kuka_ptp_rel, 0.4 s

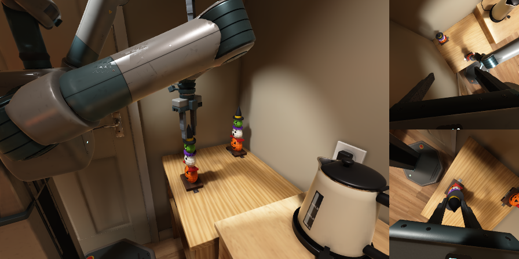R joints 113 14 -108 110 -73 71 -22, 504 9 264, 0 0 -100, 93 37 0, 44. L joints 152 -16 147 48 33 109 139, 612 180 713, 6 -3 -100, -48 -88 0, 128. Torso joints 713. Base. Camera 253 -659 577, 36 85 -38, 92 -40 -3

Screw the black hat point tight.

R: PTP_REL {A1 -3.59, A2 0.85, A3 4.45, A4 -0.17, A5 -2.30, A6 4.36, A7 -45.81}
L: PTP_REL {A1 -0.07, A2 0.08, A3 -0.01, A4 -0.30, A5 0.00, A6 0.18, A7 0.10}
SET_torso({t1 -0.9})
